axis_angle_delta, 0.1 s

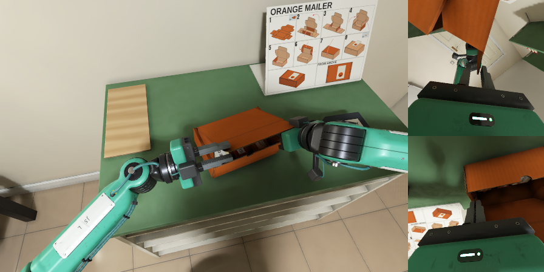R 595 -266 98, 69 10 -72, -12 99 2, 2. L 529 -75 174, -1 -100 9, 55 7 83, 24. Base. Camera 298 37 612, 54 -14 -83, -26 -97 -1

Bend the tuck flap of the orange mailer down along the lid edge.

right position: 0.0 -0.1 -0.2; rotation: -0.06 0.98 -0.17 0.8; gripper: 0.4
left position: 0.0 0.0 0.0; rotation: 0.19 0.45 0.88 0.1
